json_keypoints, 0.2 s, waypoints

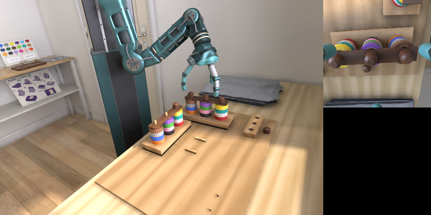R 247 273 148, 0 0 -100, -100 -10 0, 129, tips 0 -72 152, 63 37 153, -64 37 153. Base. Camera 893 -65 436, -87 22 -45, 29 95 -10
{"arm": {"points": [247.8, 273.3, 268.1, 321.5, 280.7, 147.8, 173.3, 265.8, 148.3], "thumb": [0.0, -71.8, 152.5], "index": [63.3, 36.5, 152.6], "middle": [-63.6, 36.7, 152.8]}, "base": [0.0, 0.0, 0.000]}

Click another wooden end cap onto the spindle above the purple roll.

{"arm": {"points": [242.9, 292.5, 267.7, 308.9, 301.8, 147.8, 177.1, 284.0, 147.6], "thumb": [0.0, -66.9, 152.5], "index": [53.4, 30.6, 152.5], "middle": [-54.3, 31.3, 152.8]}}
